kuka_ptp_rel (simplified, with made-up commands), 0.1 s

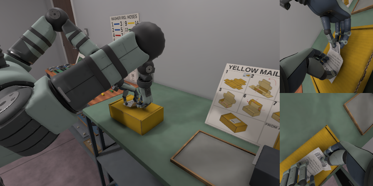R joints 115 15 61 86 62 -28 72, 514 -37 957, -3 70 -71, 2 -71 -71, 0, tips 13 36 105, 18 45 105, 4 44 105, -11 39 102. L joints 133 2 36 112 27 12 -4, 507 29 943, 0 -1 -100, -96 27 0, 39, tips 13 -13 105, 17 -65 105, 3 -65 105, -11 -66 102. Torso joints 729. Base. Camera 71 -545 1317, 60 69 -41, 73 -68 -6

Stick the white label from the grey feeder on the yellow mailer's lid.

R: PTP_REL {A1 -0.03, A2 -0.02, A3 -0.03, A4 -0.10, A5 -0.01, A6 -0.04, A7 -0.07}
R: GRIP(0.1)
L: PTP_REL {A1 -0.34, A2 -0.14, A3 -0.09, A4 -0.13, A5 -0.06, A6 0.24, A7 0.00}
L: GRIP(38.9)
